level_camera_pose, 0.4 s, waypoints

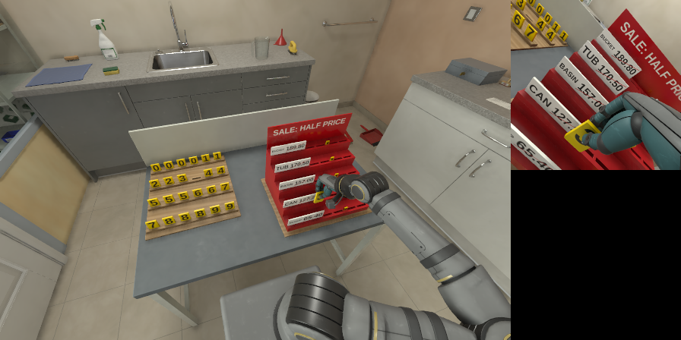R 223 554 427, -4 99 10, -28 -10 95, 3, tips 13 31 105, 18 46 105, 3 47 105. Base. Head -17 46. Camera 698, 0 72 70, 100 0 0
R556639357496599510472490595003t500500500i500500500m500500500 B500500500 E500500

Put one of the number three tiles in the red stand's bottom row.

R567648355497600509472490596000t500505499i500497499m500499500
